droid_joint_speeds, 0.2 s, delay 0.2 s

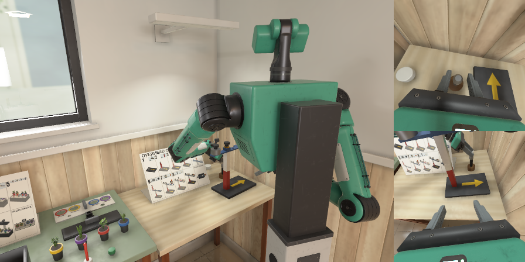R joints -36 -4 -9 138 16 -58 148, 358 -116 196, 66 39 -64, 50 -86 0, 69. L joints 50 14 -67 57 -97 41 -46, 719 -23 119, 26 -65 -71, -93 -37 0, 40. Torso joints 805. Base. Camera -729 503 766, 94 -22 -26, -24 -97 -3

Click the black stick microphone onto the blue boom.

[0.00, 0.00, 0.00, 0.00, 0.00, 0.00, 0.00, 0.37, -0.07, -0.16, 0.08, -0.36, 0.16, -0.05, -0.38, 0.64, 0.000, 0.000, 0.000, 0.00]
